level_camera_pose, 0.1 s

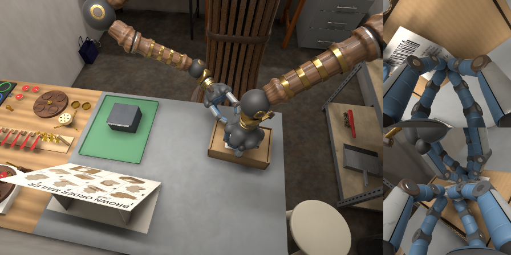R 152 734 451, 54 25 -80, -37 93 4, 19, tips 0 -18 177, 15 0 174, 8 21 180, -12 -1 178. L 159 765 352, 0 100 0, 97 0 -26, 10, tips 0 15 178, 16 0 179, 1 -15 178, -15 0 178. Base. Camera 862, -3 86 50, 100 4 0
R538684363554525420463593504019t500500500i500500500m500500500r500500500 L540691338500600500597500474010t500500500i500500500m500500500r500500500 B500500500

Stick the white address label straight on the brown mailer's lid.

R539684369554524419465594505023i499500500m492504500r499500500 L540694338500600500597500474026t500508504i504500503m498492504r497499502
